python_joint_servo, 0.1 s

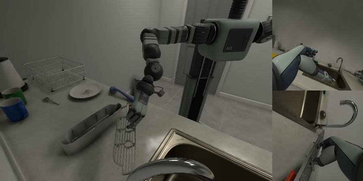R joints 85 88 87 86 40 30 -110, 466 -651 111, -5 -58 -81, 99 -10 1, 18, tips 13 18 104, 13 61 105, 5 37 57, -8 34 51. L joints 142 37 7 130 -56 12 -19, 458 51 338, 3 -97 -25, -93 6 -35, 81, tips 13 10 103, 18 -89 104, 3 -89 105, -11 -90 102. Torso joints 759. Camera 807 -674 436, -86 12 -50, 14 99 0
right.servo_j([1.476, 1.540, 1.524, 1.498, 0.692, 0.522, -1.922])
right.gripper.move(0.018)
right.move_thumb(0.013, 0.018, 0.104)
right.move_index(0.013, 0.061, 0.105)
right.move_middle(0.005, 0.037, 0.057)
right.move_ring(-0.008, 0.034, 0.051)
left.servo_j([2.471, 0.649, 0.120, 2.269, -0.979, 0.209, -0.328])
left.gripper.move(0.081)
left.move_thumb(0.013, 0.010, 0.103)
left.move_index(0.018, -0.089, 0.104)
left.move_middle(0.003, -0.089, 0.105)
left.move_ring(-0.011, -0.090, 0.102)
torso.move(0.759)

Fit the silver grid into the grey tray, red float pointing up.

right.servo_j([1.525, 1.534, 1.555, 1.470, 0.848, 0.621, -1.787])
right.gripper.move(0.004)
right.move_thumb(0.014, 0.030, 0.102)
right.move_index(0.014, 0.049, 0.103)
right.move_middle(0.005, 0.037, 0.054)
right.move_ring(-0.008, 0.034, 0.049)
